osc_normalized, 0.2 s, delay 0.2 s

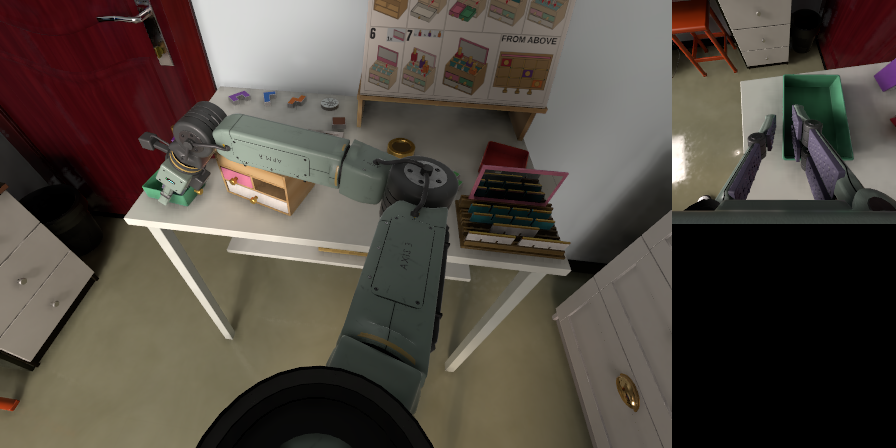R 792 268 32, 27 55 -79, 90 -44 0, 20. Base. Camera 232 -12 543, 63 -10 -77, -16 -99 0

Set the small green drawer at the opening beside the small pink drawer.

[0.000, 0.000, 0.000, 0.000, 0.000, 0.000, 1.00, 0.000, 0.000, 0.000]
